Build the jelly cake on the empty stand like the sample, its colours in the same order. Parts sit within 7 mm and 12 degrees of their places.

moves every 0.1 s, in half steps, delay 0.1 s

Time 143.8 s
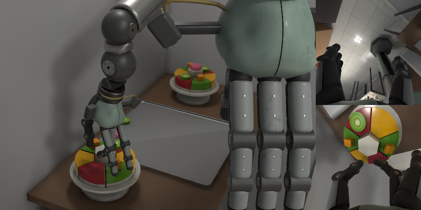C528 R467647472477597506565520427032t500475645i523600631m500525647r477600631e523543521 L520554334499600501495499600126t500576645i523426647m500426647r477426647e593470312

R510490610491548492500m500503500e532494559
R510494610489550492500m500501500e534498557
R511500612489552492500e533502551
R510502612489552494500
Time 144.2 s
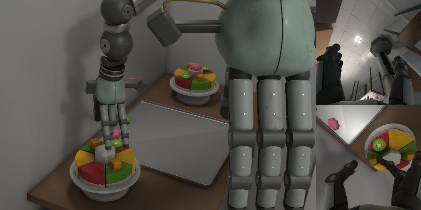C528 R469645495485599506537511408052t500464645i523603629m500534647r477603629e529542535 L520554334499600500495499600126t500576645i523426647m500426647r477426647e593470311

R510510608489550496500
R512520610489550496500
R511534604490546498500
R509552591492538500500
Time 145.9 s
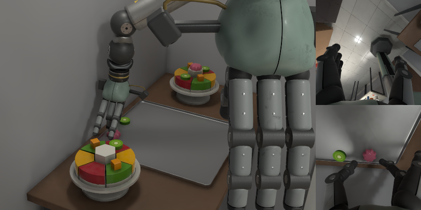C528 R472669537491600498475496403053t500464645i523603629m500534647r477603629e540556544 L520554334499600500495500600126t500576645i523426647m500426647r477426647e593470312

hold
hold
R504512501
R504528501502502500500e487512481
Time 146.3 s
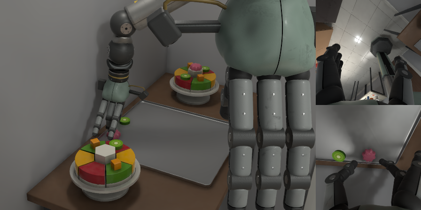C528 R472670536491600498475496403053t500464645i523603629m500534647r477603629e540557544 L520554334499600500495500600126t500576645i523426647m500426647r477426647e593470312

R502532498
R500524498
R504514499
hold
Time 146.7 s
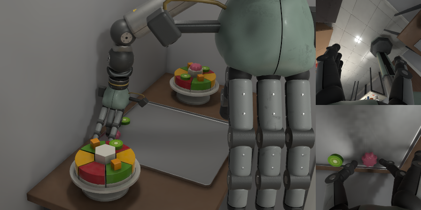C528 R472676536492600499474496403053t500464645i523603629m500534647r477603629e539559541 L520554334499600500495500600126t500576645i523426647m500426647r477426647e593470312

R502498500
hold
Rt500502500m500498500
R502500500t500505500m500495500
R502502500498502502500m500495500
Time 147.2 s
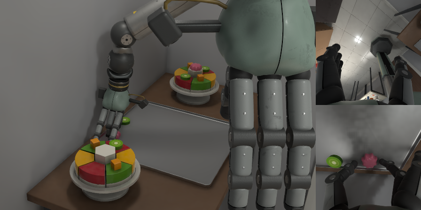C528 R472676536491600499474496403052t500464645i523603629m500534647r477603629e538560541 L520554334499600500495500600126t500576645i523426647m500426647r477426647e593470312

Rt500505500m500495500
R504500501500500500500t500505500m500495500
Rt500505500m500495500
Rt500505500m500495500
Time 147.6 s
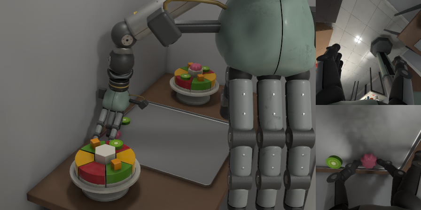C528 R472677536491600498473496404042t500469645i523603629m500529647r477603629e539560541 L520554334499600500495500600126t500576645i523426647m500426647r477426647e593470312

Rt500501500m500499500
Rt500502500i500498502m500496499r500498502
Rt500502499i500496504r500497503
R502496498m500495499
R502486498t500503499r500497502
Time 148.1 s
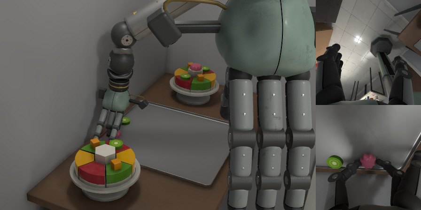C528 R472677536491600498473496404038t500471645i523601630m500526647r477602630e539560541 L520554334499600500495500600126t500576645i523426647m500426647r477426647e593470312

R502470500
R502440498
R502412490r500497502
R501398474500498500500
